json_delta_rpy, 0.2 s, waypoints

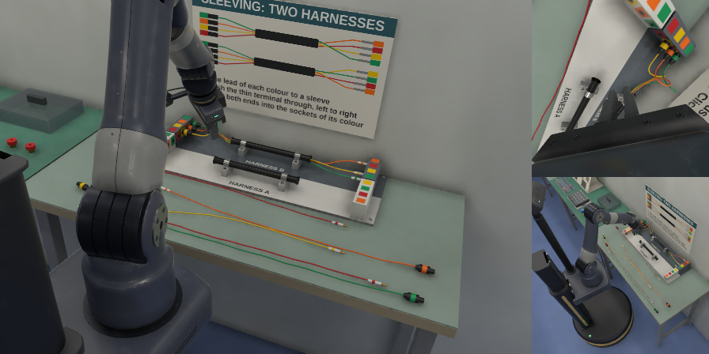R 546 141 100, 37 4 -93, 53 81 25, 14. Base. Camera -381 -429 691, 76 34 -55, 44 -89 6

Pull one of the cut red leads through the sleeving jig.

{"arm": {"position": {"x": -10.0, "y": -38.9, "z": -1.7}, "rotation": {"roll": -5.9, "pitch": 3.3, "yaw": 16.2}}, "base": {"forward": 0.0, "left": 0.1, "turn_left": 0.0}}
